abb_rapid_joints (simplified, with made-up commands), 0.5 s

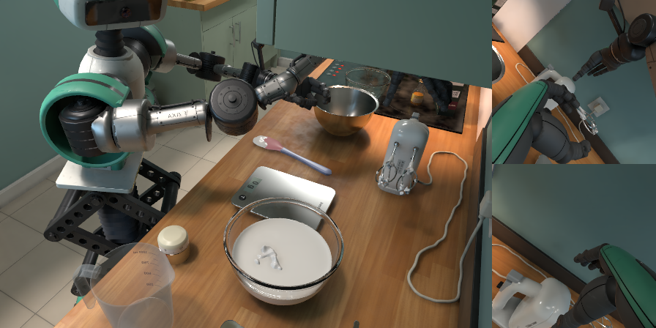R joints 101 3 -50 40 17 -87 49, 747 -143 238, 19 -12 -98, 86 -46 22, 96, tips 15 -13 123, 21 104 125, 4 106 125, -13 107 122, -27 101 104. L joints 64 38 -61 121 6 -36 148, 529 -76 215, 22 -98 0, -98 -22 -1, 52, tips 15 -13 124, 24 -80 126, 7 -80 126, -10 -40 66, -21 -39 60. Torso joints 228. Base. Camera 341 -878 632, 3 80 -61, 100 -4 0
T_ROB_R: MoveAbsJ [101.1,3.1,-49.6,40.0,17.4,-86.9,49.1], v10, fine, tool0;
T_ROB_R: g_MoveTo 96.0;
T_ROB_R: Set_thumb [14.9,-12.6,122.8];
T_ROB_R: Set_index [20.7,103.7,124.9];
T_ROB_R: Set_middle [4.0,106.4,124.9];
T_ROB_R: Set_ring [-12.6,106.7,121.7];
T_ROB_R: Set_little [-27.3,101.0,104.0];
T_ROB_L: MoveAbsJ [63.6,38.3,-60.6,120.7,6.2,-36.0,147.7], v10, fine, tool0;
T_ROB_L: g_MoveTo 51.9;
T_ROB_L: Set_thumb [15.2,-13.1,124.2];
T_ROB_L: Set_index [24.0,-79.8,125.6];
T_ROB_L: Set_middle [6.5,-80.3,125.7];
T_ROB_L: Set_ring [-9.7,-40.3,65.9];
T_ROB_L: Set_little [-21.4,-39.1,59.8];
Set_torso [228.4];
Set_base [0.0,0.0,0.0];

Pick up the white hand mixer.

T_ROB_R: MoveAbsJ [93.3,5.1,-50.5,45.4,15.0,-85.2,53.2], v150, fine, tool0;
T_ROB_R: Set_thumb [14.9,-12.0,123.0];
T_ROB_R: Set_index [21.0,105.4,124.6];
T_ROB_R: Set_middle [4.0,106.3,124.9];
T_ROB_R: Set_ring [-12.6,107.2,121.4];
T_ROB_R: Set_little [-28.2,104.1,101.9];
T_ROB_L: MoveAbsJ [63.6,38.4,-60.6,120.7,6.2,-36.0,147.7], v10, fine, tool0;
T_ROB_L: g_MoveTo 52.1;
T_ROB_L: Set_thumb [15.2,-13.3,124.6];
T_ROB_L: Set_index [24.0,-79.9,125.6];
T_ROB_L: Set_middle [6.5,-80.4,125.8];
T_ROB_L: Set_ring [-9.7,-39.7,65.3];
T_ROB_L: Set_little [-20.7,-39.1,59.2];
Set_base [-0.1,0.0,0.0];
